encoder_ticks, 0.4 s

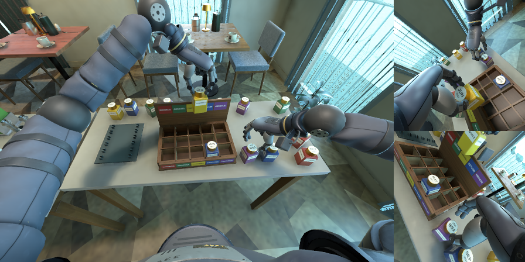R joints 63 81 -69 137 -114 55 -151, 408 -238 117, 0 0 -100, 85 52 0, 43, tips 15 18 125, 24 75 126, 7 76 126, -10 40 66, -22 40 59. L joints 81 12 -55 79 91 -88 -27, 531 -51 266, 0 0 -100, 3 100 0, 29, tips 15 -24 124, 24 -68 125, 6 -69 126, -10 -43 55, -22 -42 51. Torso joints 666. Base. Head -5 51. Camera 126 -7 552, 63 -5 -78, -9 -100 0
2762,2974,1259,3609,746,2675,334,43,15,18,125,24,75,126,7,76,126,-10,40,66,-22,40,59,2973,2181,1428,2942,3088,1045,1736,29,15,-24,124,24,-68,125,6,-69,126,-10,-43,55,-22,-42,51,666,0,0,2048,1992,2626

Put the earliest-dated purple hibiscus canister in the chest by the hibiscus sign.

2762,2974,1259,3609,745,2675,334,43,15,18,125,24,75,125,7,76,126,-10,40,66,-21,40,59,2841,2258,1404,3112,3044,1103,1754,15,16,-35,122,23,-65,124,6,-63,124,-10,-44,55,-22,-42,51,666,0,0,2048,1993,2625
